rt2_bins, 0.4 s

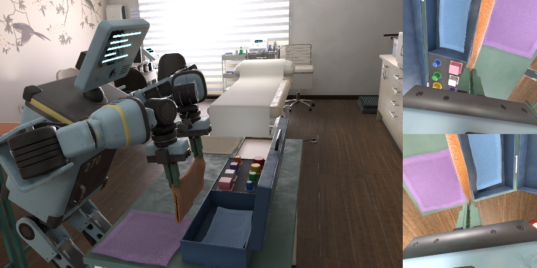R 489 -211 222, 11 0 -99, 99 -2 11, 4. L 493 1 221, 12 1 -99, -99 1 -12, 4. Base. Camera 840 -1014 654, -29 90 -32, 95 29 -7

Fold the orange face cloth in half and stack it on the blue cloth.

0 167 122 127 128 118 128 255 168 122 127 127 119 128 255 128 128 128
